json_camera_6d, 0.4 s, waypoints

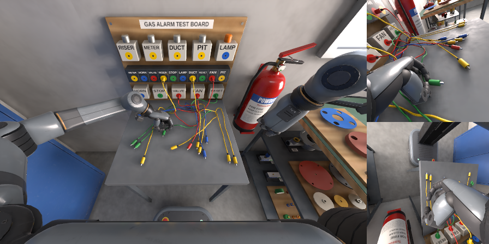R 307 -3 429, 29 -1 96, -63 75 20, 7, tips 17 30 107, 25 62 109, 6 44 75, -13 40 67. L -95 47 641, 8 82 57, -91 30 -30, 0, tips 16 -38 106, 24 -52 108, 6 -44 70, -13 -40 62. Base. Head 0 50. Camera 1281, 0 -65 -76
{"right": {"position": [0.307, -0.003, 0.429], "rotation": [0.721, 0.661, -0.208, -0.630, 0.750, 0.200], "gripper": 0.007, "thumb": [0.017, 0.030, 0.107], "index": [0.025, 0.062, 0.109], "middle": [0.006, 0.044, 0.075], "ring": [-0.013, 0.040, 0.067]}, "left": {"position": [-0.095, 0.047, 0.641], "rotation": [0.413, 0.487, -0.769, -0.907, 0.298, -0.298], "gripper": 0.000, "thumb": [0.016, -0.038, 0.106], "index": [0.024, -0.052, 0.108], "middle": [0.006, -0.044, 0.070], "ring": [-0.013, -0.040, 0.062]}, "base": [0.000, 0.000, 0.000], "head": [-0.001, 0.869]}

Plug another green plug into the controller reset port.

{"right": {"position": [0.307, -0.003, 0.429], "rotation": [0.721, 0.661, -0.208, -0.630, 0.750, 0.201], "gripper": 0.006, "thumb": [0.017, 0.030, 0.107], "index": [0.025, 0.063, 0.108], "middle": [0.006, 0.044, 0.074], "ring": [-0.013, 0.040, 0.066]}, "left": {"position": [-0.095, 0.022, 0.606], "rotation": [0.412, 0.488, -0.769, -0.907, 0.298, -0.297], "gripper": 0.000, "thumb": [0.019, -0.042, 0.105], "index": [0.024, -0.045, 0.105], "middle": [0.006, -0.044, 0.065], "ring": [-0.013, -0.040, 0.058]}, "base": [0.000, 0.000, 0.000], "head": [-0.002, 0.869]}
